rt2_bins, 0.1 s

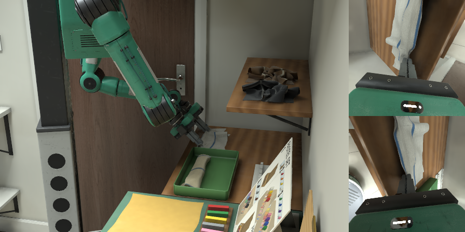R 455 49 821, 66 -27 -70, 65 -26 71, 2. L 511 184 822, 67 -26 -69, -65 24 -72, 2. Base. Camera 113 -1744 1629, 12 93 -35, 99 -13 -1

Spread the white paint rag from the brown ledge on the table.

0 126 129 127 128 128 128 255 126 129 128 128 128 128 255 128 128 128
